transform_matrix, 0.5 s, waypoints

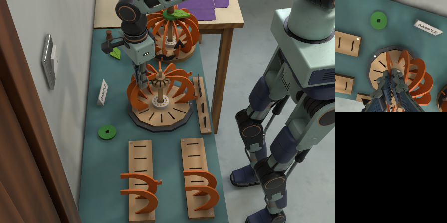R 544 22 959, -5 -4 -100, 38 -92 1, 3. Base. Camera 641 892 1848, -13 -63 -76, -98 19 1
matrix: 0.924 0.380 -0.048 0.544 0.378 -0.925 -0.036 0.022 -0.058 0.015 -0.998 0.959; gripper: 0.003
base: 0.000 0.000 0.000

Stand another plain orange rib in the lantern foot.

matrix: 0.926 0.372 -0.067 0.546 0.371 -0.928 -0.014 0.021 -0.067 -0.012 -0.998 0.951; gripper: 0.000
